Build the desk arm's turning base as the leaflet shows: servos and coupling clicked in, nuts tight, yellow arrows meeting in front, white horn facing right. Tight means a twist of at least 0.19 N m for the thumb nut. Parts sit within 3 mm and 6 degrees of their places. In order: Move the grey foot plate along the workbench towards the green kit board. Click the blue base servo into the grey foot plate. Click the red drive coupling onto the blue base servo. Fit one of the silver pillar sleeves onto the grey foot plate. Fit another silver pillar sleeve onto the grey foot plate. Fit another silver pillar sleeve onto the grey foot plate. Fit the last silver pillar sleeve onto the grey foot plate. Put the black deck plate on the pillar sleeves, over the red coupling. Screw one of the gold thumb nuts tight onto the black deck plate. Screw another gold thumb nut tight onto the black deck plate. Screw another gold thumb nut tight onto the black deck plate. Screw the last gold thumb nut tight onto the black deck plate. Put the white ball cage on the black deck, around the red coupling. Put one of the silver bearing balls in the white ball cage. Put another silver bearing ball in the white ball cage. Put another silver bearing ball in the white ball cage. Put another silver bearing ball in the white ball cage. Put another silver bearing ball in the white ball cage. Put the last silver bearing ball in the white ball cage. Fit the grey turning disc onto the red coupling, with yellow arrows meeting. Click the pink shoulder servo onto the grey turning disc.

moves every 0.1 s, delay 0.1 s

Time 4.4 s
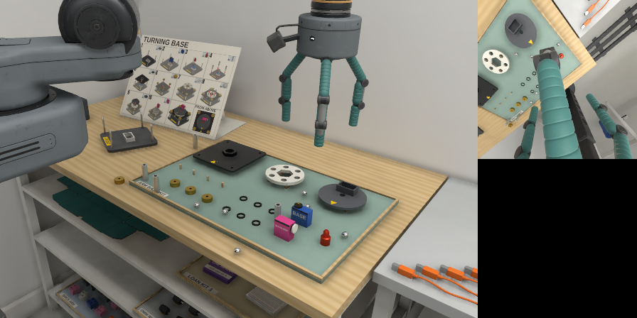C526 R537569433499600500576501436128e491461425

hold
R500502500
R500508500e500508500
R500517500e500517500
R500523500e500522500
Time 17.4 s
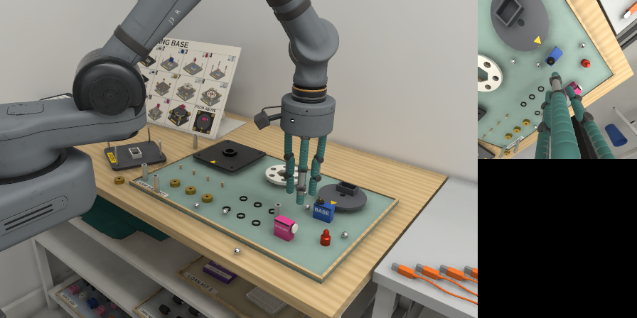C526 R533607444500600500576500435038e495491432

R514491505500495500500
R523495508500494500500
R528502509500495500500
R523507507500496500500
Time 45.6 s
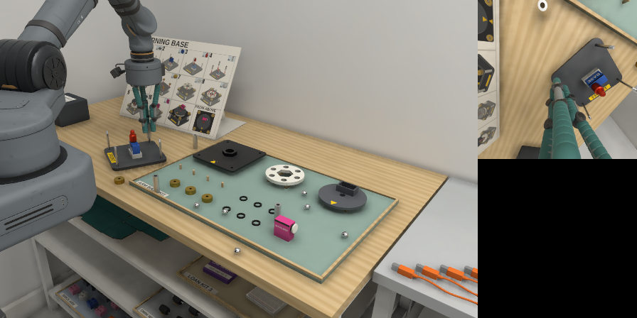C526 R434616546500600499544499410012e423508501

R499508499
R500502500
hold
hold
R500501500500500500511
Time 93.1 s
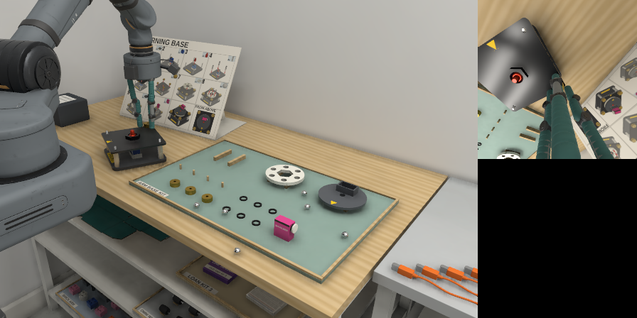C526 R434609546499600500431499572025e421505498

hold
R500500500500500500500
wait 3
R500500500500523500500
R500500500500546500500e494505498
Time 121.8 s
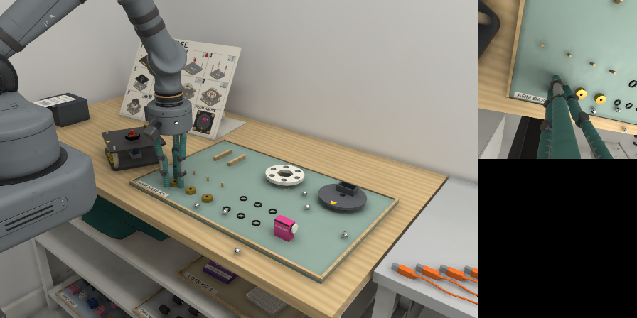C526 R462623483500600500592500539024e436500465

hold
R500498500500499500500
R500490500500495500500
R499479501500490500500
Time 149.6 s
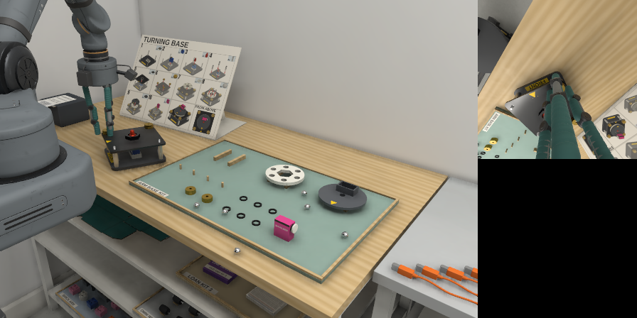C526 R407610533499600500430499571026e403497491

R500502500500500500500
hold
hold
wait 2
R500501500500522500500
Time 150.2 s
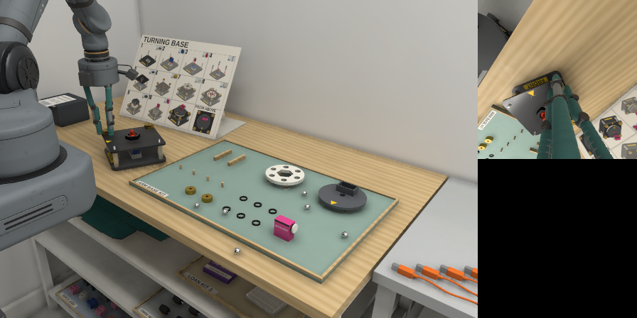C526 R407610533499600500429499571024e403497491

R500501500500545500500
R500501500500554500500
R500501500500554501500
R500501500500555501500e496506497
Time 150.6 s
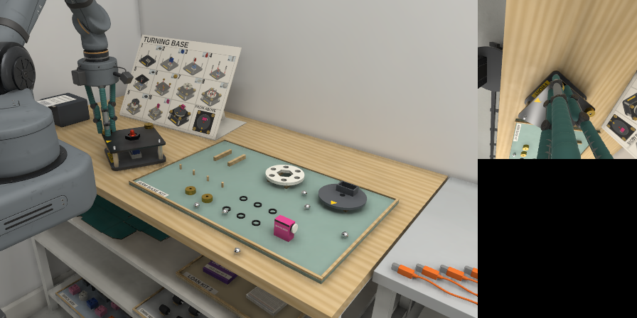C526 R407610533500600500483500598024e402498490

R500501500500555501500
R500501500500554500500
R500501500500554500500
R500501500500553500500
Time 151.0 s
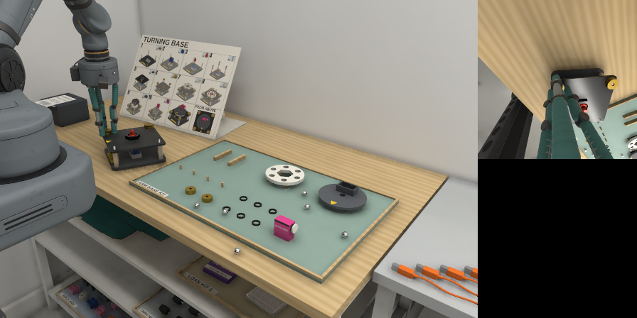C526 R407610533499600500559500580024e400500489

R500501500500553500500
R500501500500553500500
R500501500500554501500e497506496
R500501500500554501500
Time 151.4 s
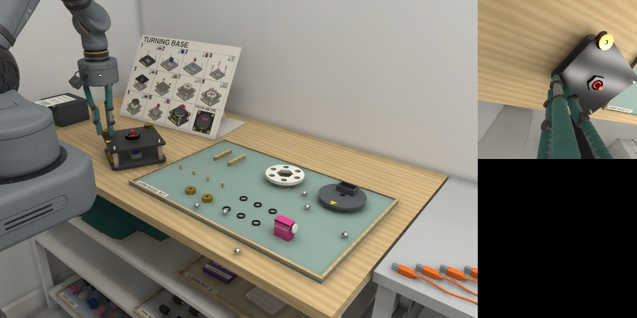C526 R407610533500600500599500514024e399501488

R500501500500554500500
R500502500500553500500
R500502500500553500500
R500502500500554500500
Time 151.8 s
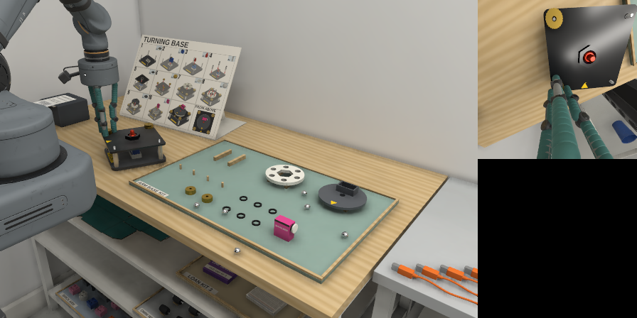C526 R407610533499600500579500439024e398503487

R500502500500554500500
R500501500500554500500e496506494
R500501499500554501500
R500501499500554500500
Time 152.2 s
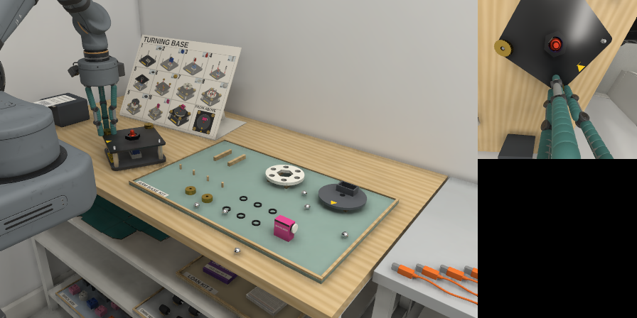C526 R407610533499600500513500401024e397505486

R500502499500556500500
R500502499500556500500
R500502499500554501490
R500502500500538500500
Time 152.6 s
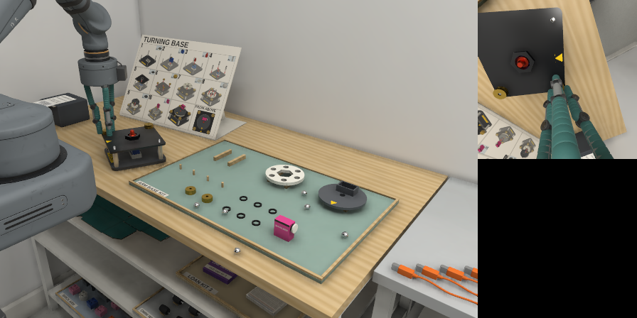C526 R407610533499600500438500422025e396506485

R500502500500526500500
R500502499500528500500
R500502499500536500500
R500502499500545501500e499506495
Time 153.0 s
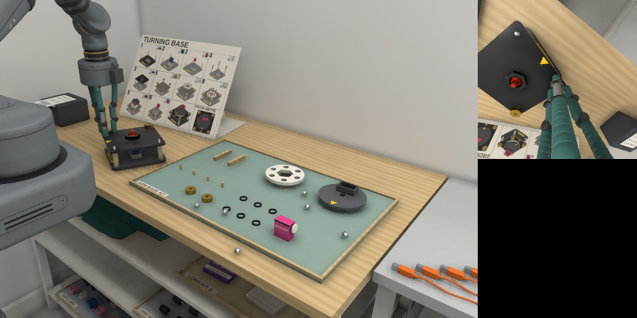C526 R407610533500600500410500456025e396507485

R500502499501547501500
R500502499500531500500
R500502499500513500500
hold
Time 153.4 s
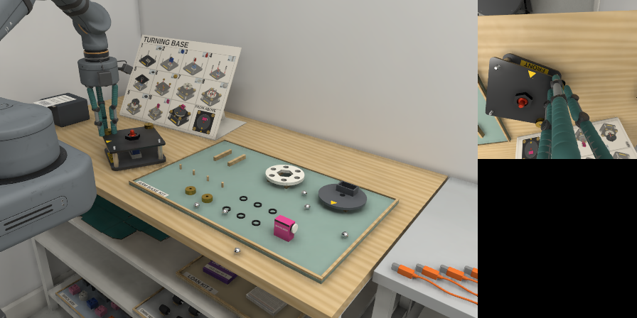C526 R407610533499600500400499504024e396508483

hold
R500502499500501500510
R500502499500500500509
hold
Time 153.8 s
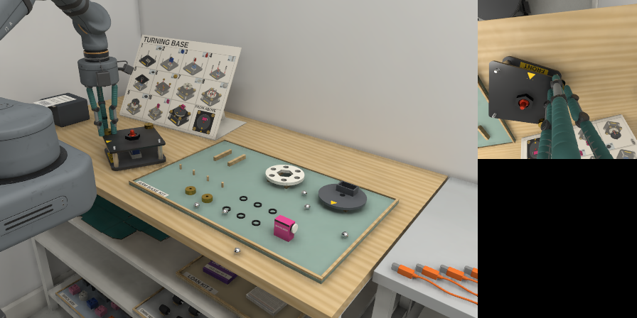C526 R407610534499600501400499507027e395508483

R500502499
hold
hold
R500502499499477500500
R500502499499453500500
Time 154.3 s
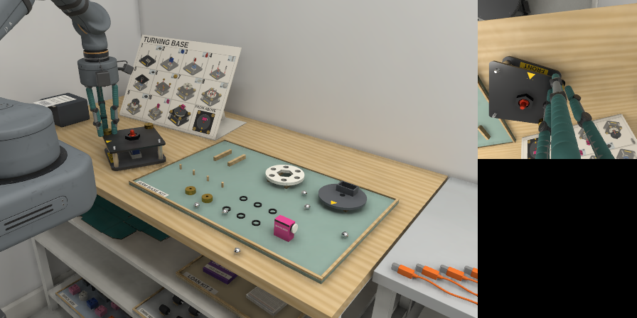C526 R407610533500600500400500503032e396508484

R501502502500444500500
R501502502500442500500
R501502502500442500500
R504502502501442500500e503499501
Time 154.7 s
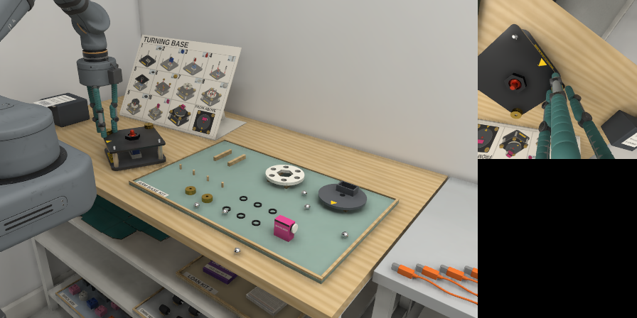C526 R406610533500600499429500430033e396506485

R503502502501442501500
R502502502500442500500
R502502502500443500500
R502502503501442500500
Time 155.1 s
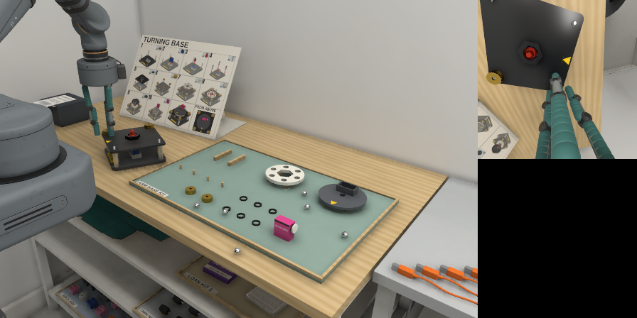C526 R407610533500600499504499400033e397504486

R501502502501442501500
R500500501500447501500
R500492503501464500500
R501482500500481500500e499491492
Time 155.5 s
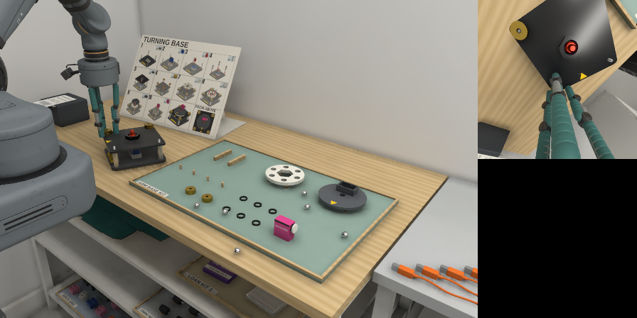C526 R407610533500600500574500432033e398502486

R509474490500486500500
R520474481500484500504
R531486473499483500500
R536498468499482500500
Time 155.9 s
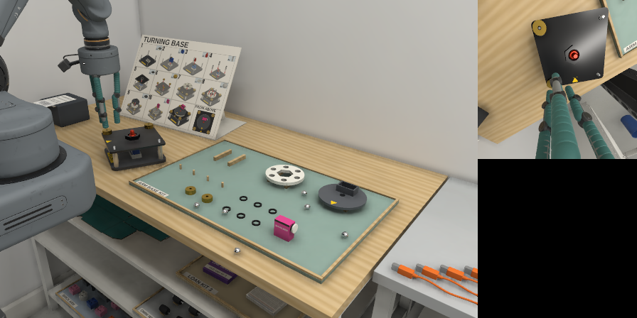C526 R413600528500600501588501452035e401494479

R538504466499482500500
R537505466499482500500
R537506466499482500500
R537507466499482500500
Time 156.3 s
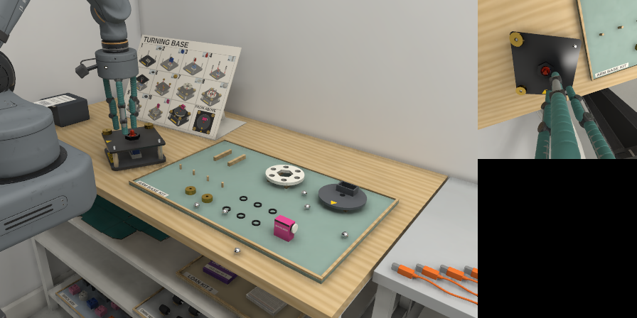C526 R429601514499600501597501477037e410490472

R538507466499482499500e520499487
R537506466499482499500e520500487
R536506466499481499500
R538507466499481499500
